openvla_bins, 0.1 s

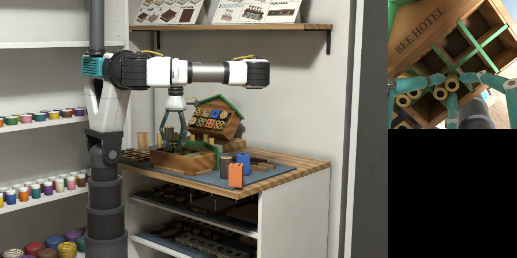R -67 71 2102, 1 99 17, -40 16 -90, 26, tips 0 -19 199, 17 10 200, -17 10 200. Base. Camera 1370, 0 -98 -18

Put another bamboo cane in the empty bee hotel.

128 123 127 128 128 128 40 128 128 128 128 128 128 128 128 128 128 128 128
